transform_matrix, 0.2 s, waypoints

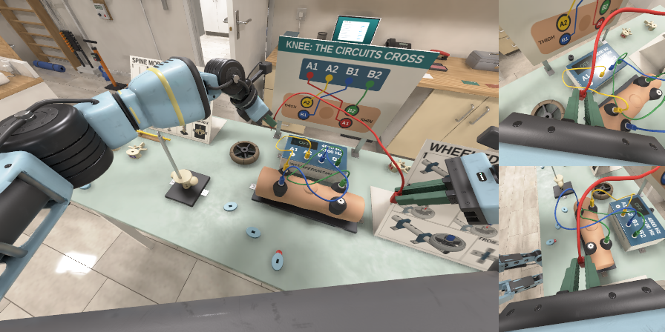R 351 -339 232, 33 58 -75, 88 -48 1, 12. L 643 -112 219, 22 -60 -77, -95 -30 -3, 12. Base. Head -5 50. Camera 187 -7 555, 64 -5 -77, -8 -100 0
right matrix: 0.354 0.876 0.328 0.351 0.660 -0.482 0.576 -0.339 0.663 0.013 -0.749 0.232; gripper: 0.012
left matrix: 0.214 -0.952 0.220 0.643 -0.736 -0.305 -0.604 -0.112 0.642 -0.033 -0.766 0.219; gripper: 0.012
base: 0.000 0.000 0.000
head: -0.085 0.871

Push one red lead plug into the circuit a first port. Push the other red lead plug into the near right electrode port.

right matrix: 0.321 0.871 0.371 0.365 0.574 -0.491 0.656 -0.314 0.754 0.002 -0.657 0.199; gripper: 0.000
left matrix: 0.225 -0.943 0.245 0.658 -0.683 -0.332 -0.651 -0.144 0.695 -0.021 -0.719 0.177; gripper: 0.000
